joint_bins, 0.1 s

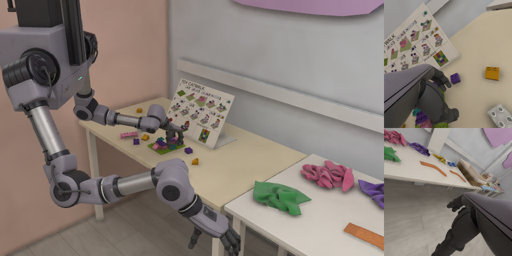R joints 23 23 87 24 -73 -1, 592 -425 195, 0 0 -100, 100 0 0, 96, tips 15 -12 123, 26 105 124, 5 106 125, -16 106 122, -40 102 103. L joints -15 20 99 -14 -65 66, 369 462 46, 0 0 -100, -60 -80 0, 49, tips 15 -14 124, 23 -79 125, 5 -79 125, -11 -40 66, -27 -37 60. Torso joints 528. Base. Camera 602 -1241 910, -8 91 -41, 100 9 1

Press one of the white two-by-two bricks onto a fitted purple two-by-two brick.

128 128 128 128 128 128 255 128 128 128 128 128 128 128 128 128 128 128 128 128 128 128 131 116 127 117 127 125 129 128 128 128 128 128 128 128 128 128 128 128 128 128 128 128 128 128 128 128
